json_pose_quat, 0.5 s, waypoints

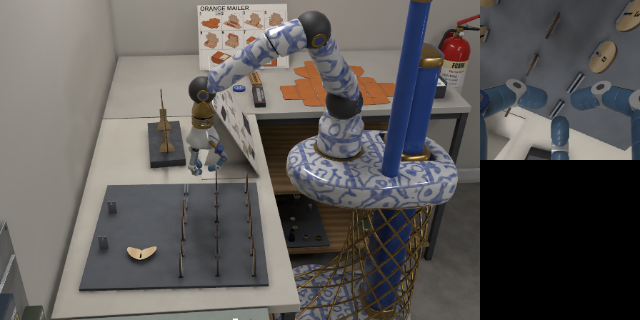R 501 161 152, 2 2 -100, 100 -3 2, 25, tips 0 -22 133, 17 10 132, -17 10 132. Base. Camera 518 1509 1030, -8 -84 -53, -100 9 1
{"arm": {"position": [0.501, 0.161, 0.152], "rotation": [0.001, 0.718, 0.695, 0.015], "gripper": 0.025, "thumb": [0.000, -0.022, 0.133], "index": [0.017, 0.010, 0.132], "middle": [-0.017, 0.010, 0.132]}, "base": [0.000, 0.000, 0.000]}

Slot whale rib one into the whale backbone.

{"arm": {"position": [0.470, 0.210, 0.133], "rotation": [0.003, 0.720, 0.693, 0.002], "gripper": 0.024, "thumb": [0.000, -0.020, 0.132], "index": [0.018, 0.009, 0.132], "middle": [-0.018, 0.009, 0.132]}}
